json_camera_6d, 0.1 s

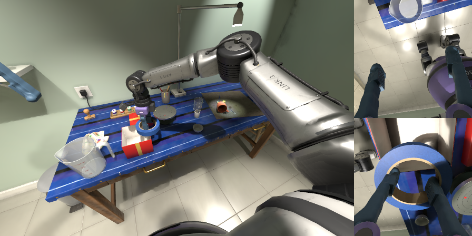R -138 31 562, 0 77 63, 4 -63 77, 45. L -346 -33 222, 0 77 64, 92 -25 30, 100. Camera 524, 0 -77 -64
{"right": {"position": [-0.138, 0.031, 0.562], "rotation": [-0.999, -0.024, 0.034, 0.041, -0.634, 0.772], "gripper": 0.045}, "left": {"position": [-0.346, -0.033, 0.222], "rotation": [-0.393, -0.588, 0.707, 0.919, -0.251, 0.303], "gripper": 0.100}}

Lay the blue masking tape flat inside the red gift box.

{"right": {"position": [-0.174, 0.037, 0.556], "rotation": [-0.980, -0.124, 0.153, 0.197, -0.628, 0.753], "gripper": 0.049}, "left": {"position": [-0.346, -0.033, 0.221], "rotation": [-0.393, -0.588, 0.707, 0.919, -0.251, 0.303], "gripper": 0.100}}
